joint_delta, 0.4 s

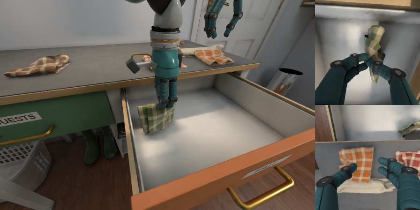R joints -36 148 38 78 -47 64 103, 544 -367 285, 0 0 -100, -2 100 0, 45, tips 0 -31 145, 12 30 146, -12 31 146. L joints 109 15 -90 81 -94 74 90, 424 -121 129, 1 0 -100, 100 0 1, 0, tips 0 6 142, 12 -6 144, -12 -6 144. Torso joints 406. Base. Head -18 38. Camera 181 -27 325, 75 -24 -62, -31 -95 0

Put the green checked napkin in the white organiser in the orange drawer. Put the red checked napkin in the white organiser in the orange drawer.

Rt500500500i500500500m500500500 L481490479539469483554501t500484491i500514493m500513494
